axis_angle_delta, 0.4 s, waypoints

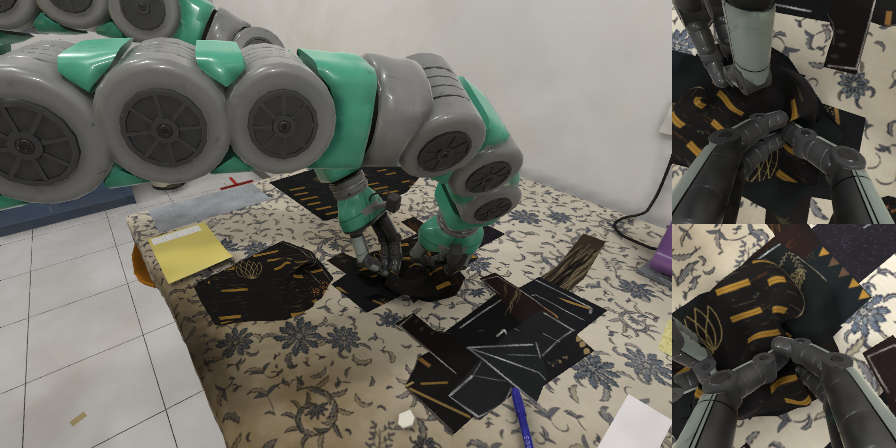R 881 -142 777, 19 41 -89, 88 -48 -3, 0, tips 0 -4 143, 12 -3 144, -12 5 148. L 803 -110 780, 27 -37 -89, -91 -41 -11, 0, tips 0 6 145, 12 -4 147, -12 -5 148. Camera 503 -536 1180, 37 77 -52, 90 -44 -1

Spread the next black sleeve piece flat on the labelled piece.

right position: 0.0 0.0 0.0; thumb: 0.0 2.0 -1.2; index: 0.0 -1.3 -0.8; middle: 0.0 -2.2 -1.2
left position: -0.2 -0.1 0.0; rotation: 0.03 1.00 0.03 0.4; thumb: 0.0 -0.5 -0.5; index: 0.0 0.3 -0.4; middle: 0.0 0.3 -0.5
